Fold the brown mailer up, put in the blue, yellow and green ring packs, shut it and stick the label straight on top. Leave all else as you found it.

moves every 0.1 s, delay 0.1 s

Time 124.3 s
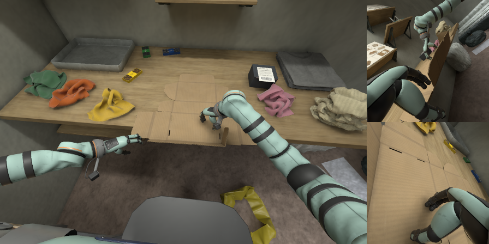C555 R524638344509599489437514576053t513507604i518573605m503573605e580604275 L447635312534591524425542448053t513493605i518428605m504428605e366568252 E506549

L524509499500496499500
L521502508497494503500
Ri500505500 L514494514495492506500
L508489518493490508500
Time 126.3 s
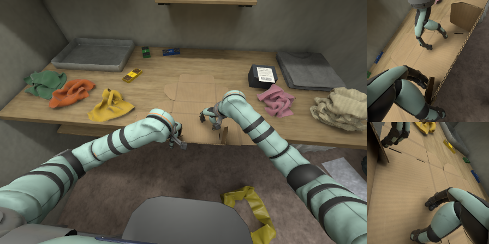C555 R523638343509599489437514576053t513507604i518573606m504573606e579605275 L488629319493598484466483407053t513493605i517428605m504427605e414605286 E506549

L522499504507502497500
Rm500502500 L519496508511503496500
Ri500502499 L512493511513504494500i500501500m500501500
Rm499502500 L505492513515505493500
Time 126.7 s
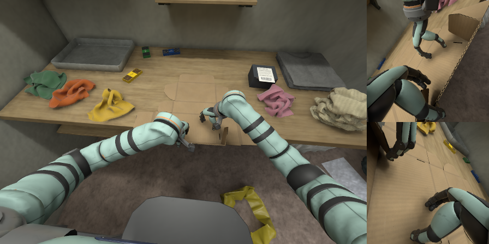C555 R523638343509599490437514576053t513507604i517573606m504572606e579605275 L495629321497600494463493407054t513493605i518427605m503427605e418606286 E506549

L501492513514505494500
Ri500501500 L500495508509503496500
L500494502504502498500t499499499
L500481496504507498500
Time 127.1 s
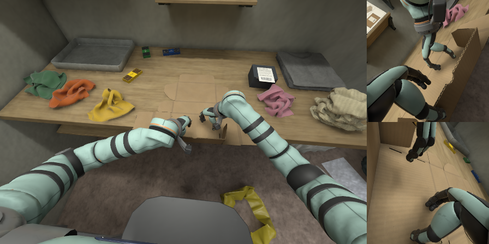C555 R523639343509599489437514576053t513507604i517573605m503572605e579605275 L497626326505599512458513410053t513494605i518428605m503428605e414604286 E506549

L498468495506512496500
Ri501500501m500502502 L492468502508514494500e471478506
L485475511509514493500e462474501
L477483521509512492500
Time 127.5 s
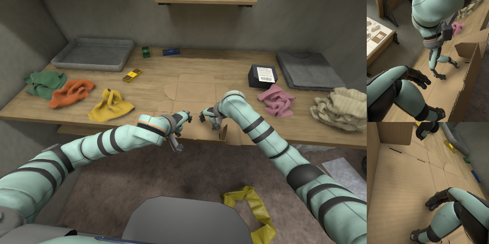C555 R523639343509599489437514576053t513507604i517573605m504572605e579605275 L495615326513597520446524419053t513493604i518428605m503428605e406598288 E506549

Rm499502501 L472490528509511491500
L470492532509511490500t500500501
L469494533509512490500
L471497534509511490500
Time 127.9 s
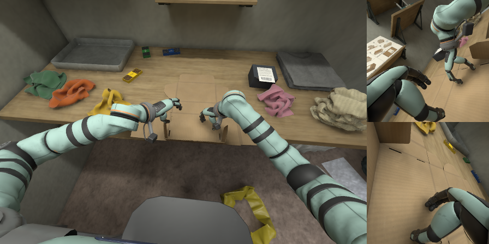C555 R523638343509599490437514576053t513507604i517572606m504572605e579605275 L485609337530591529437542434052t512493604i518428605m503428605e389587283 E506549

L474501535509511490500
L478506537508510490500
L479510540507509490500e508457530
Rm499503501 L480514542506509490500e519468534
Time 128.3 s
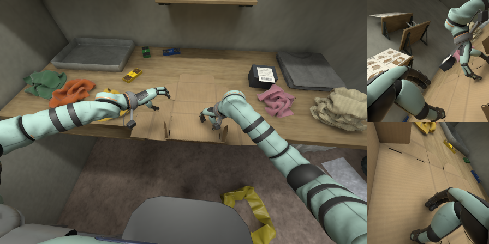C555 R523638343509599490437514576053t513507604i517572606m504572605e580605275 L474610353547581534434558452052t512493605i518428605m503428605e381571285 E506549

Ri502500500 L483518542505510491500e529491532
L485522542505510492500e538512530
L487521537504508493500e543522526
L494512521502504496500
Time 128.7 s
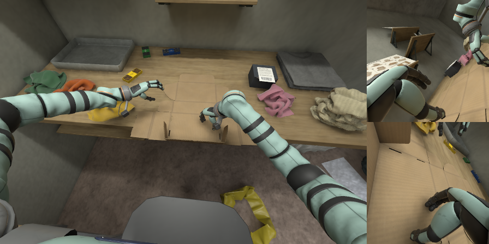C555 R523638343509599490437514576052t513507604i518572605m504571605e579604274 L465619374565569532438572469052t512493605i518428605m503428605e398567302 E506549

hold
Ri501501500
Ri501501500m499504500
L501499500500500500500
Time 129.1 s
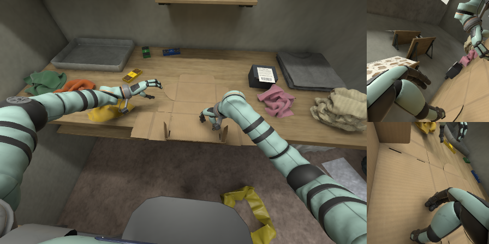C555 R523639343509599490437514576053t513507604i518572605m504572605e579605274 L464621377567567531439574472052t512493605i518428605m503428605e400569303 E506549

Rm499504501 L501500500t500502500i500499500m500499500
R501502498t500494500i501507500m499510500 L501504499t500507500i500493500m500493500
R501497497t500489500i501511500m499517500 L501510499t500509500i500491500m500491500
R499493495501503500500t500490500i501513500m499518499 L502514500
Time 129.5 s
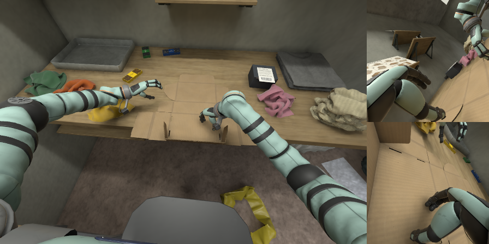C555 R523639343509599489437514576054t513506604i518573605m503573605e579605274 L464623377567567531439574472056t512495605i518427606m503427605e401570303 E506549

R496490491504508502500m499515499 L501516500500499499500
R495492486505510504500i499501500m501500500 L501515499
R495496485505509504500m501494501 L501514498
R497502489504507503500i499497500m501492501 L501510498
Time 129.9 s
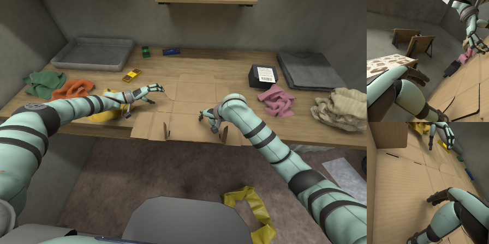C555 R522636339505600493444509582079t513496604i519586605m502591604e580607270 L464630377568567531440575471070t512502605i518419606m503419605e405575302 E506549

R499509495 L501504499
R500511498
R500509499500500500500
R500507499
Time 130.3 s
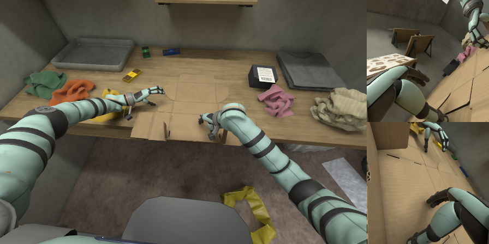C555 R521639337502600496449504586074t513496604i518582605m503583605e580610266 L464633378567567531440574471070t513502605i518419606m503419605e407578303 E506549

R501509499500500500500
R501509498502500500500
R501507497506500499500
R501506497508500498500
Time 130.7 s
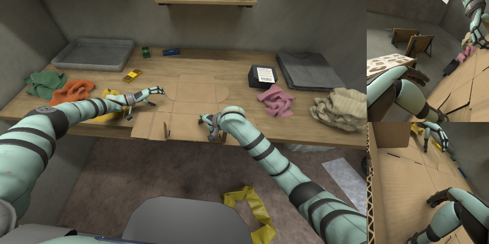C555 R520640338501600501449500586074t513496604i518583605m503582604e581611264 L464633378567567532440574471070t513502605i518419606m503419605e408578303 E506549

R501506497509500498500m501501501
R501506497510500498500 Lt500501499
R501506497511499498500m501502501
R502506497509499499500 L506499499
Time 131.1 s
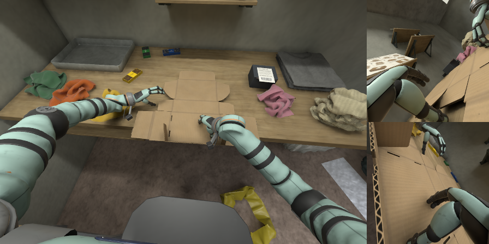C555 R520640337504599515450489586074t512495604i518583605m503581605e581614259 L464633378567567532440574471070t513502605i518419606m503419605e408578303 E506549

R502506498t500502500 L513499500
Rm501502501 L518499500
L519499500
R502507501496500501500t501502501 L519493499500500501500
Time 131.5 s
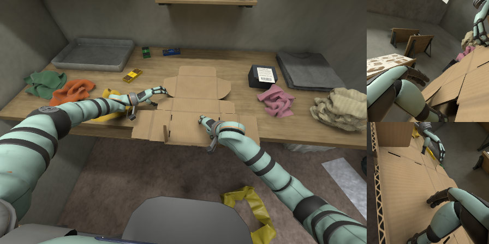C555 R520640337505597522449483584074t512496604i518583605m503582606e582615257 L470633378567567532440574471070t513502604i518419606m503419605e410579304 E506549

R502507503489500501500 L518484499499500502500
R502508504484500502500 L521479499498500503500t501498501
R502508503483500502500 L526478499498500504500t502498501
R503508501487499502500m501503500 L530482499498500506500
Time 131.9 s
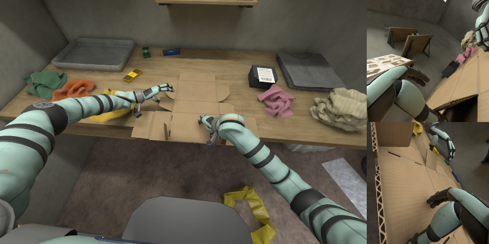C555 R521640338503600508450495586075t512495604i518583605m503582606e581613262 L477628378565569531438572470072t511503604i518419606m503419605e409574305 E506549

L532488499497500507500
Rt500500499 L533496499496500507500t502497501
R501508499t500499500 L533504498497500507500
L531511499498500505500
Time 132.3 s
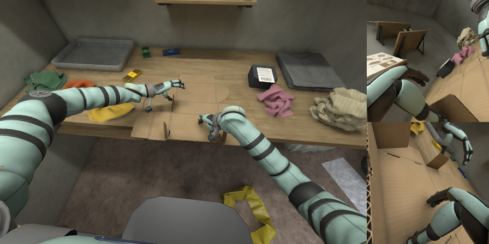C555 R521640338501600499449501586073t513497605i518583605m504583604e580611265 L490624377558576527431564467072t512504604i518419606m503419605e412569309 E506549

Rm500502502 L527518499498500504500
L518516499
Rm500502503 Lt501498500
Rt500500499 L501501500
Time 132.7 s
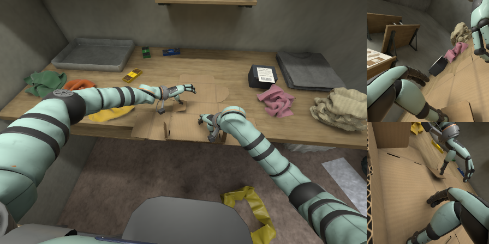C555 R520640338500600500449500586074t513496605i518583605m504583604e580611265 L501630377554581525427559466070t513502605i518419606m503419605e421572311 E506549

hold
Lt500500499
Lt500501500
hold
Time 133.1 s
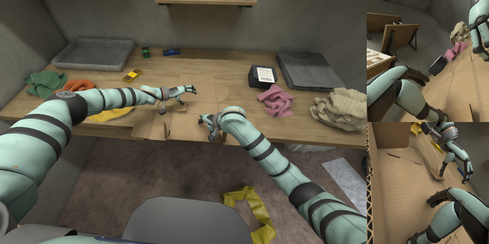C555 R520640338500600500449500586074t513496604i518583605m504583605e580611265 L501630377553581525427559465068t514500605i518419606m503419605e422572311 E506549

Lt500502500
Rm499502502
L500501501
Lt499502500
L500500500
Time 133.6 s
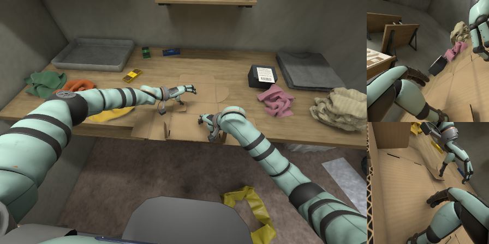C555 R520640338500600500449500586074t513496604i518583605m504583605e580611265 L501631377554581525427559465069t514501605i518419606m503419605e422572311 E506549

hold
Lt499501499
Rm499503502 L499496500
L498481499t499501499
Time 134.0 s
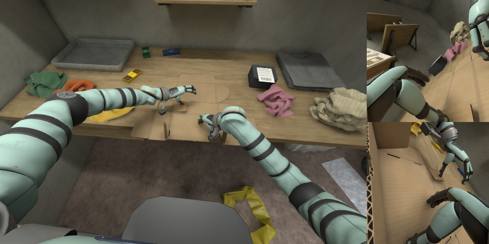C555 R520640338500600500449500586074t513496604i518583605m504582605e580611265 L501631377553581525427559465070t513502605i518419606m503419605e422572311 E506549

L496468498
L489466497
L480470495
L468478492t501499501e470475494
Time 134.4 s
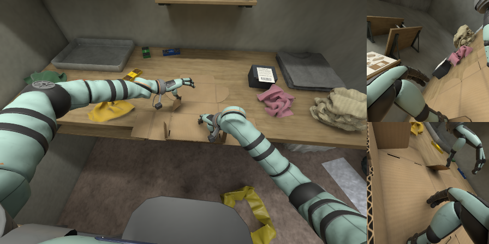C555 R520640338500600500449500586074t513496604i518583605m503583605e580611265 L497618376553581526427559465071t512503604i518419606m503419605e414565311 E506549

L458484490e467478489
L452490488
L450493485500500499500
Rm500504502 L450498482501499497500
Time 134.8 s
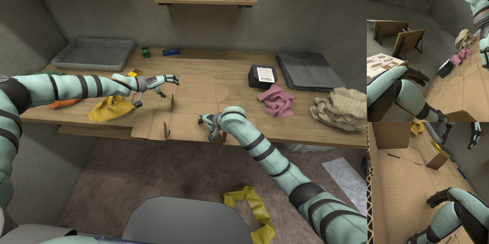C555 R520640338500600500449500586074t513496604i518583605m503582605e580611265 L479612371553580526427559465071t513502605i518419606m503419605e400555306 E506549

L452502480502498496500
L453507476503497494500
L454511473503496492500
Rm500504502 L455513472504496492500
